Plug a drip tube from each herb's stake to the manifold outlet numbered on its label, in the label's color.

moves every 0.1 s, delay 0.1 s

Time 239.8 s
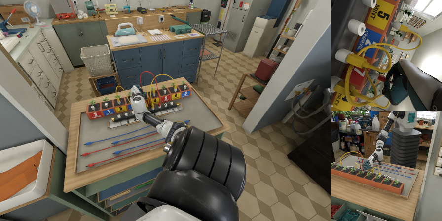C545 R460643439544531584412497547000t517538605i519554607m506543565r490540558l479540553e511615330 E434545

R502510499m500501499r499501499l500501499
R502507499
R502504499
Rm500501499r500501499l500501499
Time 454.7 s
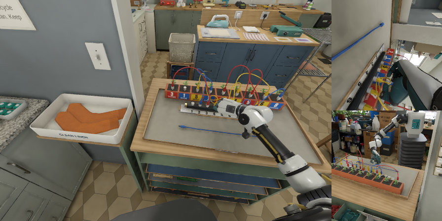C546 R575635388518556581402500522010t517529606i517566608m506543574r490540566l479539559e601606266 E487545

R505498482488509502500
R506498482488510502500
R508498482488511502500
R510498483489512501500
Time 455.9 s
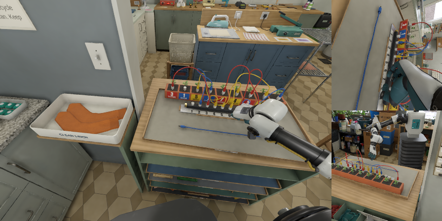C546 R597636363553582523435521573010t517529606i517566608m506543574r490540566l479539559e616582261 E487545

R540500488498525494500e507470505
R542502489500526495500e505477504
R539504490502524496500e503484503
R536506491505523498500e501497499
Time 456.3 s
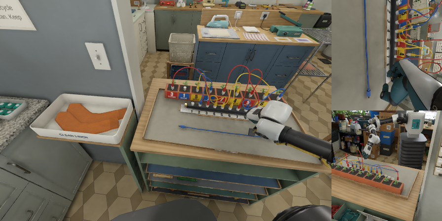C546 R616637357563578499468526591010t517529606i517566608m506543574r490540566l479539559e619570263 E487545

R531506492507523501500e500508494
R527507492509523503500
R520511493511520503500
R514517494511517504500
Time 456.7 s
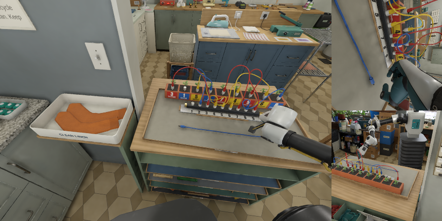C546 R629641353559580487501515599010t517529606i517566608m506543574r490540566l479539559e619572261 E487545

R507519496508512503500
R502518499504506501500
R499511500
hold
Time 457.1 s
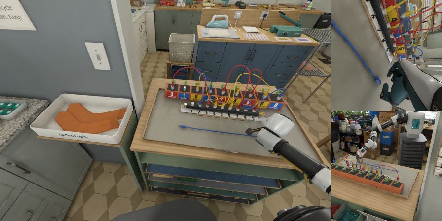C546 R632650352553584487516506599010t517529606i517566608m506543574r490540566l479539559e613591256 E487545

hold
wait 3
R499499501
hold
hold
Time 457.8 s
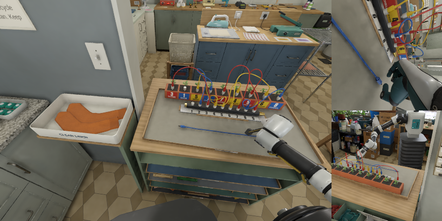C546 R632650353554583487515506599010t517529606i517566608m506543574r490540566l479539559e612593256 E487545

hold
R501506497501501500500
R503514495
R502515496
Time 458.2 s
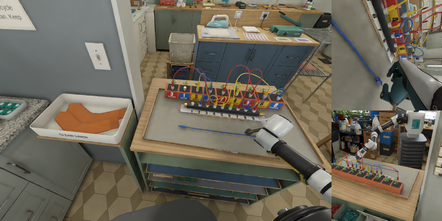C546 R632651352553584487516505599010t517529606i517566608m506543574r490540566l479539559e611594256 E487545

R501511498
R500508500
R499506500
R498503500
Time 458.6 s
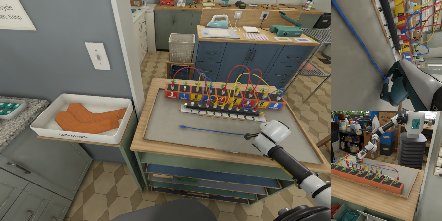C546 R633657351553584487516505599010t517529606i517566608m506543574r490540566l479539559e608600255 E487545

hold
hold
Rt500504500i500495500
hold
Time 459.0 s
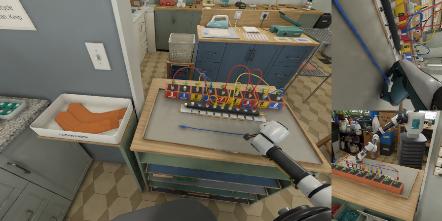C546 R633658352554584488516504599010t517529606i517565608m506543574r490540566l479539559e607601255 E487545

Rt500504500
Ri501494500
hold
Rt500498500i501494499
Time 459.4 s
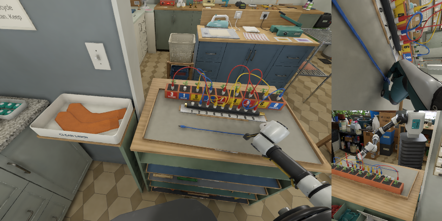C546 R633658352554584488516504599004t517534606i518562608m506543574r490540566l479539559e607601255 E487545

Rt500496500i501494499
Ri501494499
hold
Ri500495500
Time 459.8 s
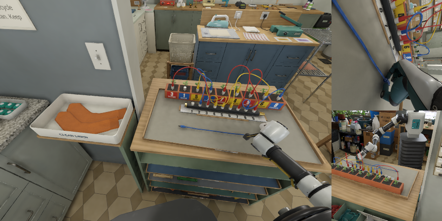C546 R633658352554584488516504599006t517530606i518558608m506543574r490540566l479539559e607601255 E487545

Ri500495500
Rt500501500i500499500
Rt501509497i502492495m500500499r500500498l500500499
Rt502518491i503485489m500500497r500500497l500500497
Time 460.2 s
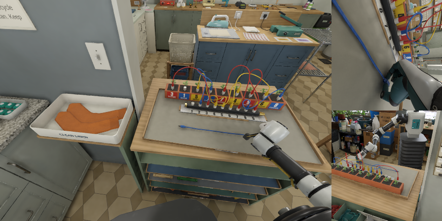C546 R633658352554584488516504599005t517530606i518557609m506543574r490540566l479539559e607601255 E487545

Rt503522487i505480485l501500497
Rm500500497r500500497
R499499498t503522487i504478485m500500497r500500497l501501498
R500495498m500500497l501501498
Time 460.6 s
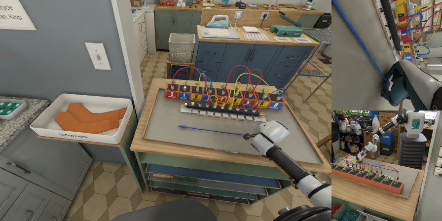C546 R633658352553584488516504599002t518533607i519557608m506543570r490540563l479539556e607601255 E487545

R500491498t502522486m500500497r500500497l500500498
R499489499t501518488i504482487m500500497l500500498
R499487500t501514491i503486491m500500497r500501497l500500498
R499486500t500510493i502489493m500500497r500501497l500501498
